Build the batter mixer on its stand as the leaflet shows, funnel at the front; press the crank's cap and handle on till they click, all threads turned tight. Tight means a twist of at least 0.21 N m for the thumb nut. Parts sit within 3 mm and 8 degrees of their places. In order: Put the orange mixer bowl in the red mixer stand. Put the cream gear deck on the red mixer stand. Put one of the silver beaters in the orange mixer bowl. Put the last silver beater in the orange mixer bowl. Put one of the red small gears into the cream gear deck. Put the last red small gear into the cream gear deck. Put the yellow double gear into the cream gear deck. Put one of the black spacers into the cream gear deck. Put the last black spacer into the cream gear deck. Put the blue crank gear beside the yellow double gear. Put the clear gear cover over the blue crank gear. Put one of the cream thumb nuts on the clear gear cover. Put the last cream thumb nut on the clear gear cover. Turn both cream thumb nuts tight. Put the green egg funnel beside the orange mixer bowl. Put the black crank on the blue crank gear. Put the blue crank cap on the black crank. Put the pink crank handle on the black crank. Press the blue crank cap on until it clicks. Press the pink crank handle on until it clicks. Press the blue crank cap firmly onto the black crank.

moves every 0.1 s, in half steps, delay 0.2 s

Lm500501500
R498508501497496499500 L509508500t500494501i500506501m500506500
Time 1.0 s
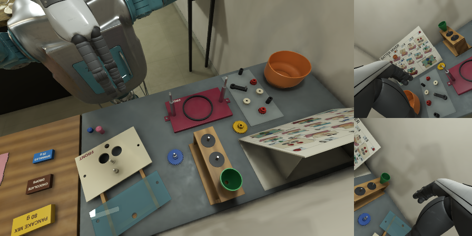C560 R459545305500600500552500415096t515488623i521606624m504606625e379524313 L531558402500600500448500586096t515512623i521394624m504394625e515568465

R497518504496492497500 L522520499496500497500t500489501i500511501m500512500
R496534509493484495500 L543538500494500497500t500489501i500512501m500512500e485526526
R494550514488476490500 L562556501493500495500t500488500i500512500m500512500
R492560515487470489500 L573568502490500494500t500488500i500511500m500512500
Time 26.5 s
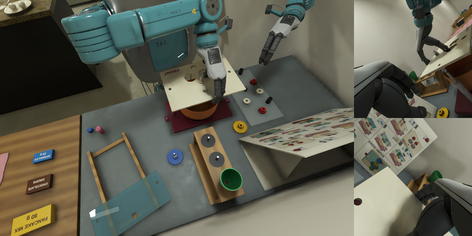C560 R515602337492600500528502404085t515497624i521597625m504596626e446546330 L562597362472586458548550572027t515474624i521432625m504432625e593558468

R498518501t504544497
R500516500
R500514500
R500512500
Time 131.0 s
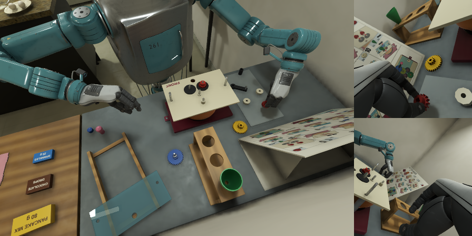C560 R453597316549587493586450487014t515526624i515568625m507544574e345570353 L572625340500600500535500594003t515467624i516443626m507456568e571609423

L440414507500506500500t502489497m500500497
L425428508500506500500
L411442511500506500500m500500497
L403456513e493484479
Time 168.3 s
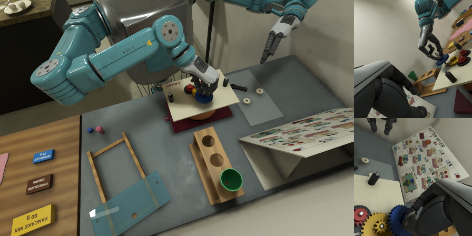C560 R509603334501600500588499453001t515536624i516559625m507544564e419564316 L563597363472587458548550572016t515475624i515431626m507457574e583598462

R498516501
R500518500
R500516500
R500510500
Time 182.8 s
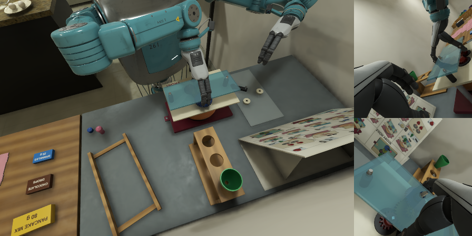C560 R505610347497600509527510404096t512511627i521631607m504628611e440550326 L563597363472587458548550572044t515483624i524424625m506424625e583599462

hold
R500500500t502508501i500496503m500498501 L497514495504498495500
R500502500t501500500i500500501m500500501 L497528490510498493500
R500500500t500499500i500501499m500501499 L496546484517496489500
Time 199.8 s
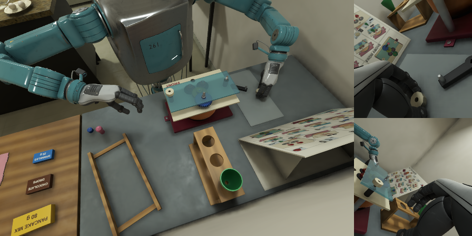C560 R452597316549587492586450487046t515516624i524577625m506577625e344574353 L576642364500600500524500597024t515476624i524436626m506437625e582603457

L500486500
L499466498
L485442497e510478493
L468428490e509476484
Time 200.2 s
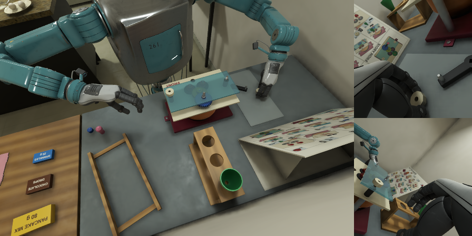C560 R452597316549587492586450487046t515516624i524577625m506577625e344574353 L576641364500600500524500597020t515473624i524436626m506438625e582602457

L450422486
L436422482
L429426481
L426430480
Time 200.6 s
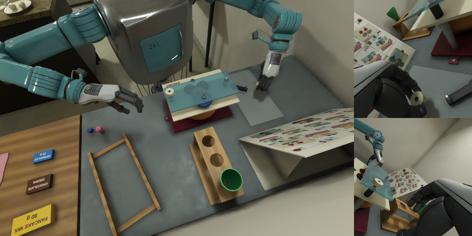C560 R452597316549587492586450487046t515516624i524577625m506577625e344574353 L568626362500600500524500597020t515473624i524436626m506438625e584597451

L426430480
L425430478
L423432479
L423436479
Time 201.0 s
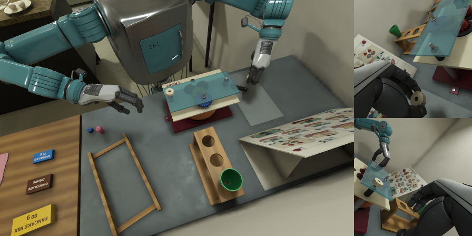C560 R452597316549587492586450487046t515516624i524577625m506577625e344574353 L553610358500600500524500597020t515473624i524436626m506438625e583594438

L426444480
L432458482
L453486489
L479512495
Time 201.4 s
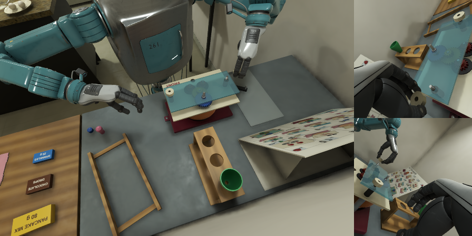C560 R452597316549587492586450487046t515516624i524577625m506577625e344574353 L535597353500600500524500597020t515473624i524436626m506438625e579589423

L497516499
L500508500
L500502500
L500502500500498500500
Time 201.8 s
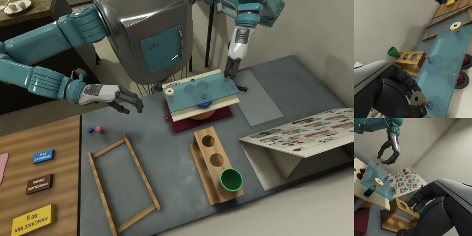C560 R452597316549587492586450487046t515516624i524577625m506577625e344574353 L532599352500600500524500597020t515473624i524436626m506438625e578590421

hold
hold
L499508503498502501500
L497514504t501481494
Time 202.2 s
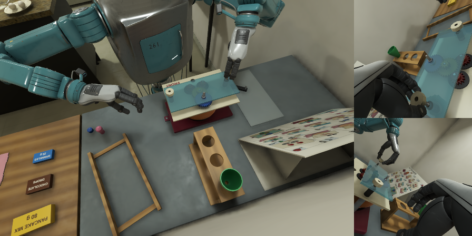C560 R452597316549587492586450487046t515516624i524577625m506577625e344574353 L532599352500600500523500597020t515473624i524436626m506438625e578590421

L499516503
L498514501
L500514500
L500512500
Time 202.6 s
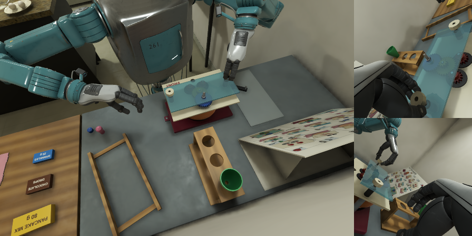C560 R452597316549587492586450487046t515516624i524577625m506577625e344574353 L532602353500600499524501597020t515472624i524436626m506438625e579592423

hold
L500502500
hold
hold
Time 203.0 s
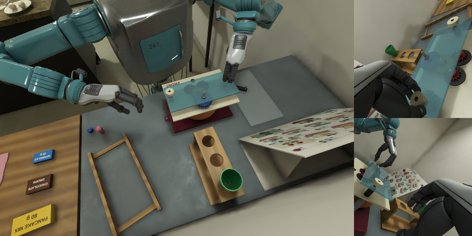C560 R452597316549587492586450487046t515516624i524577625m506577625e344574353 L532603353500600499524501597020t515472624i524436626m506438625e579593424

R504500503501494502500 Lt500490498i499506499m500505499
R507498505502486504500 Lt500501500i500501500m500501500
R513498507501476506500 L499500503i500499500m500499500
R518498509499468507500 L500500504502498499500t500501500i500498500m500498500
R520496512499464507500 L500500504502494499500t500501500i500498500
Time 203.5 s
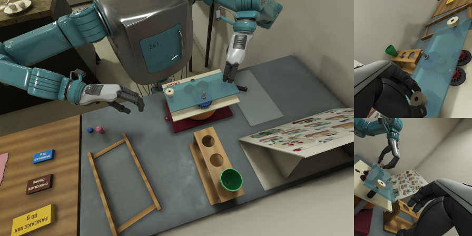C560 R454597317548588498588452495046t515516624i524577625m506577625e346573350 L532603353500600499524501597023t515474624i524435626m506437626e579593424

R521494514500464509500 L499500503500484500500t500503500i500498500m500498500
R521494514498464510500 L499500503500456500500t500508500i500491499m500490499
R521496514498464508500 L500500500500426500500t500510500i499487498m500486499e490482469
R520498512498464508500e544478459 L499498498500412500500t500506500i500491499e492454459
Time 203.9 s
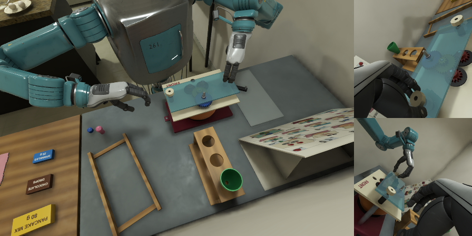C560 R458596320541591509589458519046t515516624i524577625m506577625e354570340 L532603354500600500508500600032t515477624i524430626m506432625e578592422

R520496512498464508500 L499498498500408500500i500497500m500496500e493426456
R523494513496464509500 L500498500500408500500e483414450
R521498514496466509500 L500500500500408500500i500501500e472412447
R521498514495466507500 L497500499500408500500i500501500e464398449
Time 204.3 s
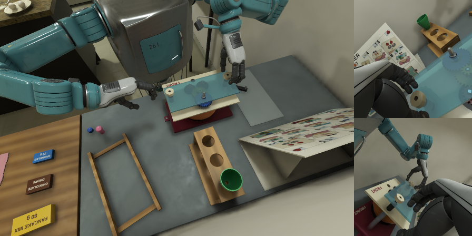C560 R462595324531594517582465546046t515516624i524577625m506577625e364565331 L532603354500600500439500579047t515484624i524422625m506422625e576579413

R521496514495464507500 L500498500500414500500m501501500e461392460
R521496514495464507500 L503498501498444501500e471424479
R521496514495464507500 L500500500498478501500e488464495
R522496516494464506500 L500500500
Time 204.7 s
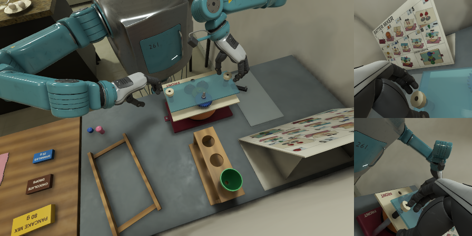C560 R466595326522595520570470564046t515516624i524577625m506577625e375562325 L532603353500600500409500541046t515484624i524423625m507423625e569560405

R522498516492464506500
R521498514492464506500
R521496514491466505500
R522496516493466504500
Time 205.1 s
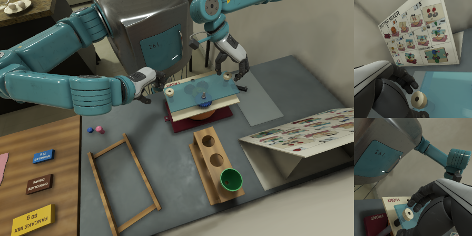C560 R470594330512597520552477582046t515516624i524577625m506577625e388559320 L532603353500600500408500540046t515484624i524423625m507423625e568558405

R520496517493464504500
R520498517490464503500
R520498517490464503500
R520496517492464502500e556482500
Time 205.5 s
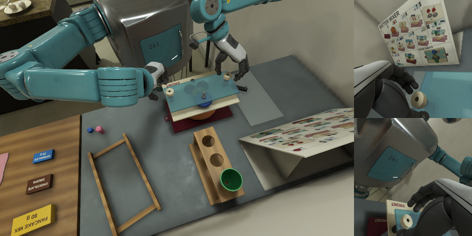C560 R474593333505599516529483594046t515516624i524577625m506577625e401557317 L532603353500600500408500540046t515484624i524423625m507423625e568558405

R519496515492464502500
R519498515491464500500
R519500515491464500500
R515504512490464498500
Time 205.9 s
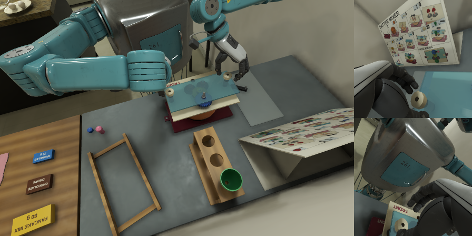C560 R478593336500599511503489599046t515516624i524577625m506577625e412555318 L532603353500600500408500540046t515484624i524423625m507423625e568558405

R510510510490464498500
R506516506490466498500
R502520504492468498500e527498504
R500526500495474498500e515498503
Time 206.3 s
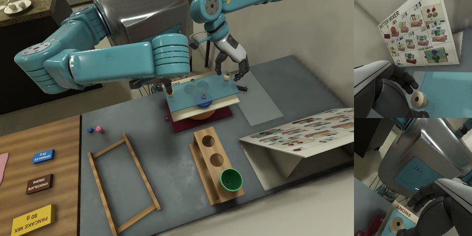C560 R480595338499600503477497597046t515516624i524577625m506577625e421555318 L532603353500600500408500540046t515484624i524423625m507423625e568558405

R500530500496482500500e512508501
R500532500e504514498
R498530501
R500520500
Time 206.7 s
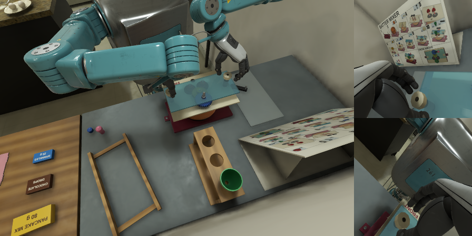C560 R480601338500600500463500593046t515516624i524577625m506577625e424556319 L532603353500600500408500540046t515484624i524423625m507423625e568558405

R500508500499500498500
hold
hold
hold
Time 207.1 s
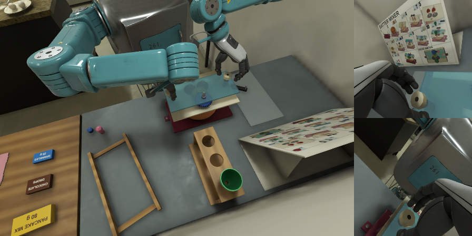C560 R480603338500600500463500593046t515516624i524577625m506577625e423557318 L532603353500600500408500540046t515484624i524423625m507423625e568558405

R495500512 L514500493e505488509
R487500523 L526500489e506476515
R476498519 L530500500e510470524
R469498510t500501500 L530500514e515466533
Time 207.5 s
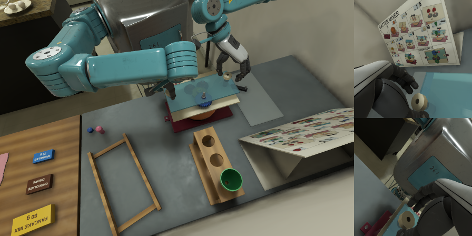C560 R479603340500600500463500593047t515515624i524577625m506577625e422557318 L535603352500600500408500540047t515485624i524423625m507423625e569556407

R469500514t502506500 L533500512e514470531
R477500526t502508500 L534500500t499492500e510474527
R493500533t500510499 L530500484t501491500e504488512
R508500532t498511499 L522500473t503490500e495498496
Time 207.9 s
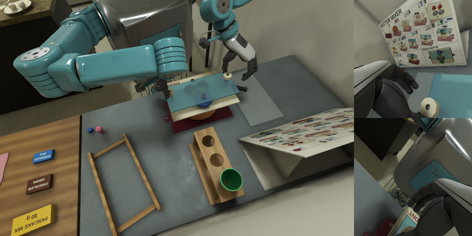C560 R473603343500600499464501593052t518510625i524577625m506577625e416556317 L540603354500600500408500540052t513489624i524423625m507423625e572550413

R525500525t495509499 L505500466e489502483
R534502518t493504500 L490502464t507494500e481502474
R538502503t492499500 L475502470t507499500e477502469
R534502487t494495500 L467502484t507503500e477496474
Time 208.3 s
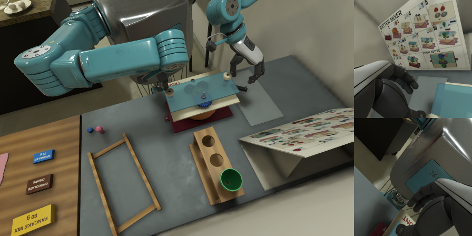C560 R478603349500600499464501593038t516524624i524577625m506577625e420556318 L542603347500600500408500540038t513476624i524423625m507423625e570549410

R521502475t497494500 L464502501t504506500e480486483
R507500471t499493501 L470500516t501507500e484474495
R492500472t502495501 L481502528t498509501e494478506
R479500473t504495501 L494500535t496507501
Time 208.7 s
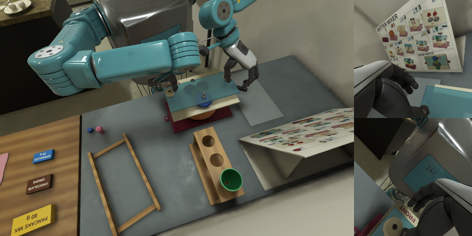C560 R481603345500600500463500593042t511520624i524577625m506577625e425557319 L536603347500600500408500540041t521478623i524423625m507423625e566547407

R468502483t506497500 L512502535t493507501
R462500497t507500500 L525502530
R467500515t507503500 L533502519t490498500
R477500526t506507500 L535500502t492493499
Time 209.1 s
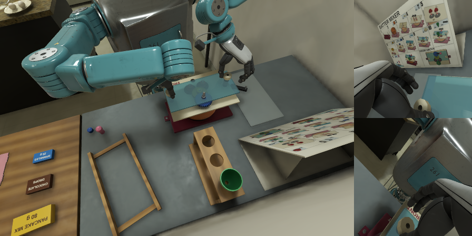C560 R476604341501600500463500593053t513510624i524577625m506577625e419557317 L537604353500600500408500540054t519492625i524423625m507423625e569545411

R492500532t503509500 L530500484t495491499
R507500535t500510500 L522500473t499490500
R522500529t497509500e525490505 L506502468t503493500
R534500521t495506500 L491502466t506494500
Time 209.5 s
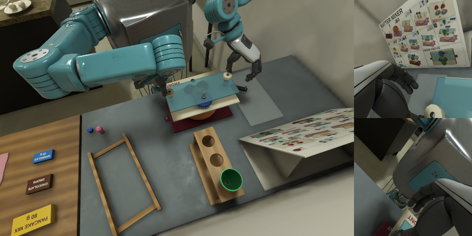C560 R474603347500600500464500593045t524517624i524577625m506577625e417557317 L543603350500600500408500540047t507484624i524423625m507423625e571546413

R538502503t493501500 L478502471t508497501
R535504488t491496500 L467502481t509502501
R521502475t491493500 L463504499t508507502e481494481
R508502468t494490501 L467504515t506510501e485490490
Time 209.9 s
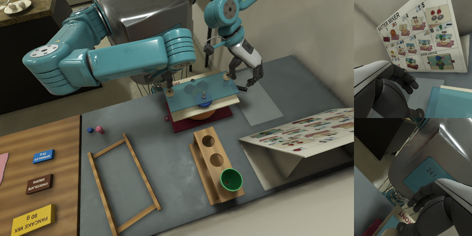C560 R480603348500600500463500593036t517526623i524577625m506577625e424556318 L540603346500600500408500540036t513474623i524423625m507423625e567547408

R492502468t497489501 L479504529t502512501
R479502473t501490501 L492502536t497512501
R468500483 L510502536t494510501
R464500496t506497500 L523502531
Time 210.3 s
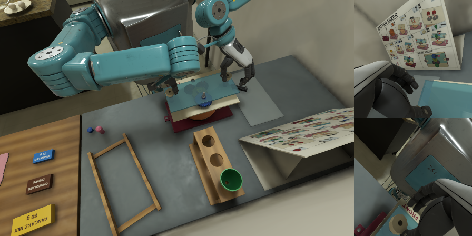C560 R480604342500600500463500593047t508515624i524577625m506577625e423557318 L535604350500600499408500540046t524484624i524423625m507423625e566545408

R468500512t508501500e471496497 L533500519t491500500
R476500527t508505500e477494499 L535500502t491494499
R491500534t506509500e494492501 L531500486t493491499
R505500536t502511500 L520500474t498489499
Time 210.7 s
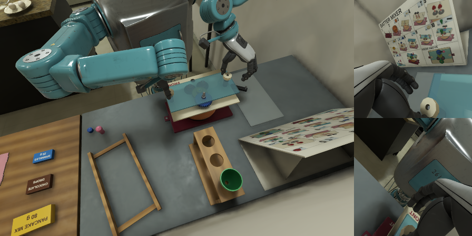C560 R474604343500600499463501593056t516506624i524577625m506577625e417557317 L540604354500600500408500540056t514494625i524423625m507423625e570546413

R522500529t498512500 L505500466t502490500
R534500521t495510500 L492500464t506491500
R540502506 L478502471t510495501
R535504488t491498501 L467504481t511501501
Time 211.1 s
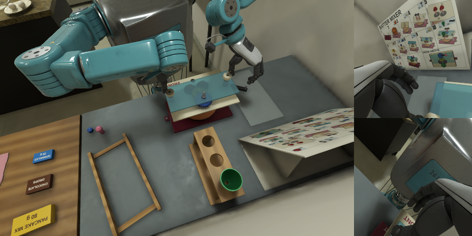C560 R476603349500600499464501593040t525522624i524577625m506577625e420556318 L542604348500600500408500540041t506479623i524423625m507423625e569547411

R523504474t490494501 L463504499t509506502
R510502468t491490501 L467504515t506509502
R492502468t496488501 L479504529t502511502
R482502471t499489500e483498498 L489502535t498511501e504490512
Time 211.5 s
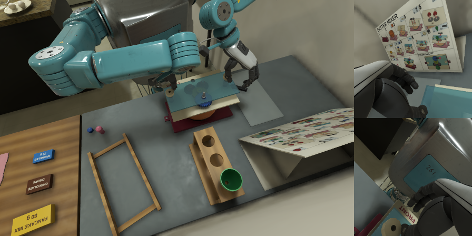C560 R482604345500600500463500593038t511524624i524577625m506577625e425557318 L537604347500600500408500540038t521475624i524423625m507423625e566546407

R489500470t503492500 L483502532t494510500e496476509
R502500470t505496500 L476500524t492506500e485470501
R507500478t505501500 L481500512t493501500e487482498
Rt504503500 Lt497497500e495494498
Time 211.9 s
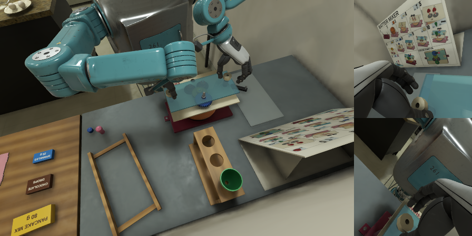C560 R480604338500600500463500593050t512513624i524577625m506577625e423557318 L532604353500600500408500540050t517488625i524423625m507423625e565543408

L498500501
hold
Lt500498500
Rt500501500
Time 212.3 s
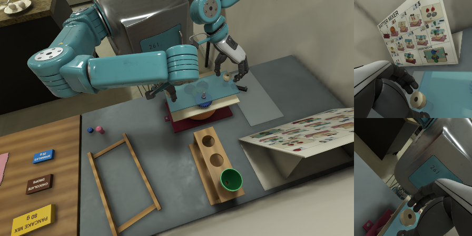C560 R480604337500600500463500593047t515515624i524577625m506577625e424558318 L532604353500600500408500540047t515485625i524423625m507423625e564542408

R499500503 L504502498
R494500514 L514502493
R487500527 L528500489
R477500521 L532500501
R470500511 L530500514
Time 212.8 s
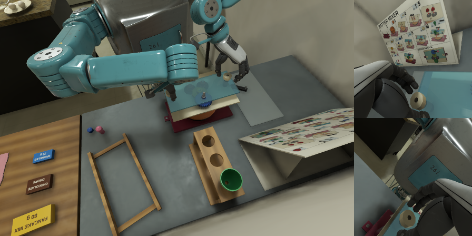C560 R479604339500600500463500593046t515516624i524577625m506577625e422558318 L534604352500600500408500540046t515484625i524423625m507423625e565542409

R469500514t502505500 L533500512t499494499
R477500526t503508500e479492500 L535500502t499491499
R493500533t501510500 L530500484t500489499
R509500534t498511500 L521500471t502490499
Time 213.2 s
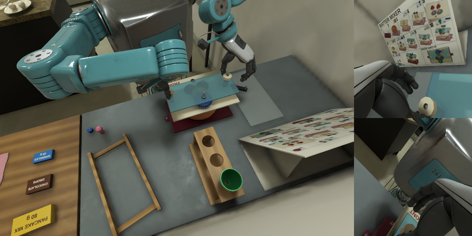C560 R474604342501600499464501593053t516509624i524577625m506577625e416557317 L540604354500600500408500540053t513490624i524423625m507423625e569543414

R523500526t495509500 L505500466t505491500
R534502518t493505500 L490500464
R538502503t492500500 L476502472t507500501
R534502487t494496500 L467502484t506503501
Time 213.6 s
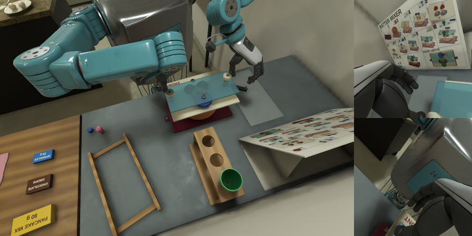C560 R476604348500600499464501593039t519523624i524577625m506577625e420557318 L543604349500600500408500540040t511477623i524423625m507423625e568544411

R521502475t496495500 L466502500t504506501e480490483
R507502471t499493500 L470502516t501507501
R491500471t500495500e493496499 L481502528t498509501
R479500473t503495500 L494500535t497507500
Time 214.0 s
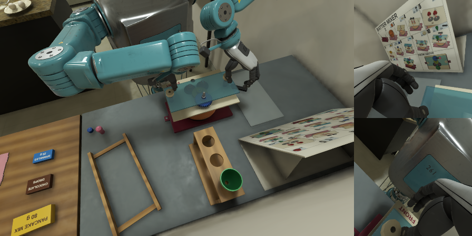C560 R481604345500600500463500593041t511521624i524577625m506577625e425558318 L537604346500600500408500540040t520478624i524423625m507423625e564543407

R468500483t505495500 L508500536t493507500
R461500496t507498500 L522500533t491504500
R465500512t509503501 L534500518t490499500
R476500527t507507501 L539500502t492494499
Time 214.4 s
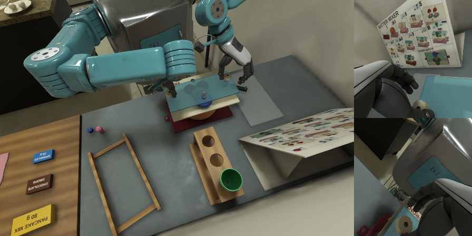C560 R477604341501600500463500593052t509510624i524577625m506577625e419557317 L536604352500600500408500540052t521490625i524423625m507423625e567542411

R490500537t504509500 L536500483t495492499
R506500537t501510500 L527500470t499491499
R521500532t498509499e522492504 L509500461t501494500
R534500521e535490506 L493502456t503496500
